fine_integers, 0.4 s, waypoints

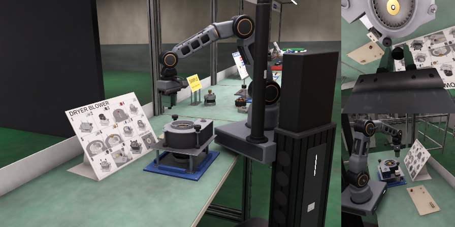R 207 421 253, 0 0 -100, -28 96 0, 26. Base. Camera -865 1072 550, 82 -50 -26, -53 -85 -3
20679,42063,25349,-4379,31061,-20,2618,0,0,0

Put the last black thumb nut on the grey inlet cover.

14237,48407,25176,-14834,27732,-9,2,4,4,2
